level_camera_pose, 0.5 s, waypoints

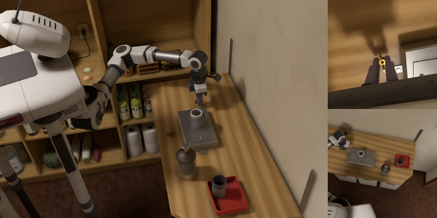R 83 975 1178, 0 100 0, 16 0 -99, 14. Base. Camera 1007, -5 65 76, 100 8 0
R521744545500600500516500401014 B500500500

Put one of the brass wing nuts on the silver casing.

R514733527500600500534500406000
